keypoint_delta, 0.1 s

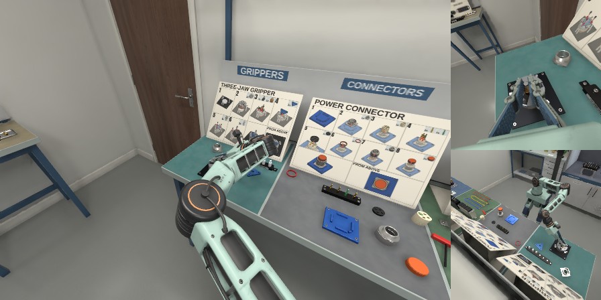R -35 515 638, -64 59 49, 59 -2 80, 13. Base. Camera 605, 0 59 81, 100 0 0

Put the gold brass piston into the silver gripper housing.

R500507500508500511492501489 B500500500
